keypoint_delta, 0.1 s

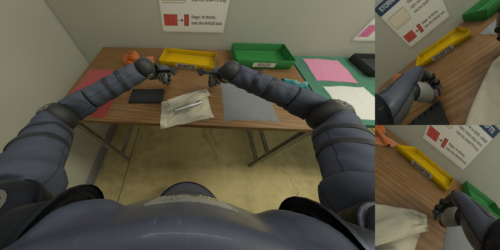R 126 458 537, -8 98 16, 1 -16 99, 0, tips 15 45 123, 21 54 125, 4 51 125, -12 52 122, -28 54 109. L -106 453 548, 11 98 15, -14 16 -98, 0, tips 15 -46 122, 21 -55 125, 4 -53 124, -13 -52 122, -27 -54 109. Base. Head 3 58. Camera 1351, 0 85 53, 100 0 0

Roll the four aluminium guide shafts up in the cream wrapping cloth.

R481486495506502484502502498t500488501i500507500m500510501r500510500l500508500 L471485490498502486505499505t500514503i500493500m500492501r500493500l499490500 B500500500
